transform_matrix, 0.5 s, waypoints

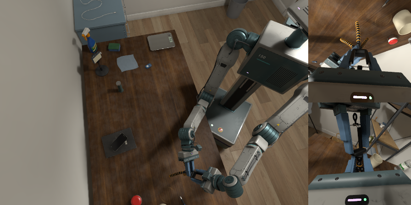R 799 -100 210, 73 58 -35, 67 -54 51, 19. L 798 -75 237, 10 -61 -79, 99 -1 14, 42. Camera 951 -228 1264, -35 -23 -91, -54 84 -1
right matrix: -0.108 0.671 0.734 0.799 0.605 -0.541 0.584 -0.100 0.789 0.507 -0.347 0.210; gripper: 0.019
left matrix: 0.094 0.990 0.101 0.798 0.792 -0.013 -0.610 -0.075 -0.603 0.137 -0.786 0.237; gripper: 0.042

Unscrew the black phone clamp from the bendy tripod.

right matrix: -0.116 0.667 0.736 0.798 0.604 -0.541 0.585 -0.100 0.789 0.513 -0.340 0.210; gripper: 0.000
left matrix: -0.824 0.556 0.110 0.797 0.385 0.692 -0.610 -0.073 -0.415 -0.460 -0.785 0.241; gripper: 0.032
